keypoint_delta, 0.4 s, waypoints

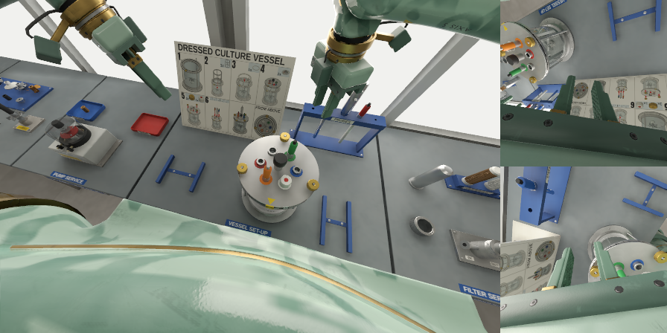R 172 280 313, 8 100 3, 30 0 -95, 32. L -191 239 313, 40 91 -11, -63 36 68, 26. Base. Head 15 62. Camera 1384, 0 88 48, 100 0 0

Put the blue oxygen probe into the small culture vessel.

R580553606519495513531496517 L500500500 B500500500 E500500
